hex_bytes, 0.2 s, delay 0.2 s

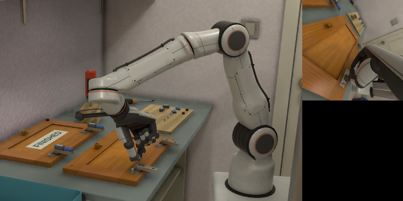R -16 549 1287, 33 94 -11, 32 0 95, 0, tips 25 53 155, 27 76 157, 9 62 97, -14 59 86, -30 57 78. Camera 1391, 1 26 96, 100 -3 0

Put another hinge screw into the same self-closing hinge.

7FB7D9805800800800FFF800800800800800800800800800800800800800800800
